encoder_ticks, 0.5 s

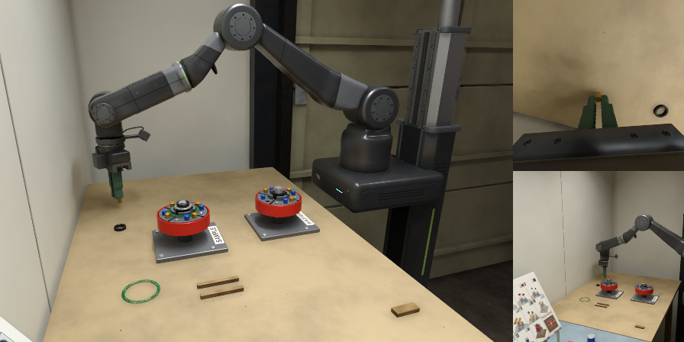R joints 1 70 43 0 67 -25, 761 -72 42, 0 0 -100, -42 91 0, 8. Torso joints 477. Base. Camera 691 882 395, -30 -90 -31, -95 31 1
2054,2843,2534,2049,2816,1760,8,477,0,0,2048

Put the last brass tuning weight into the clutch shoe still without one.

2008,2711,2725,2050,2756,1700,0,477,0,0,2048
